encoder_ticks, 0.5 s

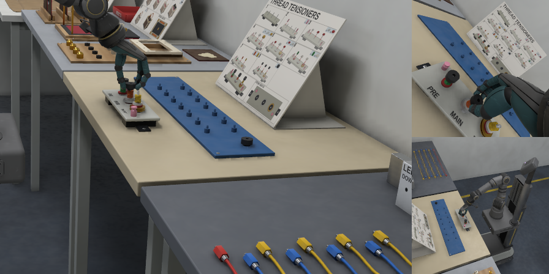R joints 142 18 143 131 -15 27 5, 426 2 71, 0 0 -100, 100 8 0, 18, tips 13 24 104, 20 54 106, 5 55 105. Torso joints 439. Base. Camera 35 -1536 470, 34 89 -31, 94 -33 8
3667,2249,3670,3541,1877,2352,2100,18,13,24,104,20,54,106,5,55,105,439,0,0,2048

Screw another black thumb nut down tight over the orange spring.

3518,2141,3698,3459,1509,2668,3060,3,14,40,99,19,46,103,5,47,102,438,0,0,2048
